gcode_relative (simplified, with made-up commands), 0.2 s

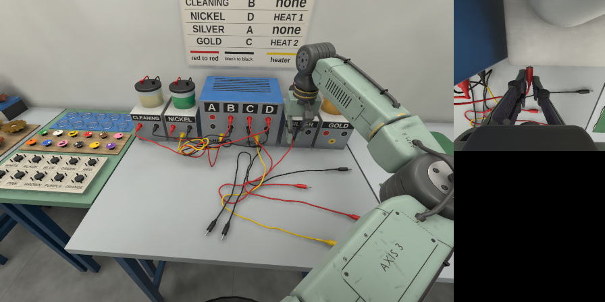R 795 -176 885, 4 0 -100, 0 -100 0, 11. Base. Camera 240 5 1301, 75 5 -66, 6 -100 0

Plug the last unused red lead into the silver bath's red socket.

G91 G1 X8.7 Y-0.4 Z-0.3 A0.0 B0.0 C0.0 S0.0
M100 (base) -0.4 0.0 0.0
